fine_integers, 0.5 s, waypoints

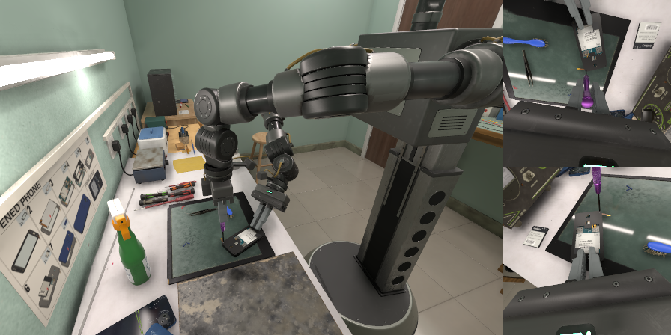R 537 125 30, 57 53 -63, 68 -73 0, 8. L 638 167 119, 0 0 -100, -10 100 0, 16. Camera 636 651 521, -14 -87 -48, -99 16 0
53705,12504,2956,-23949,-9468,-11494,791,63777,16653,11871,1544,-31366,-69,1576

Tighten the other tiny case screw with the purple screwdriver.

53710,12488,2655,-23975,-9542,-11464,896,64030,16925,11440,-9407,-29992,-27,30
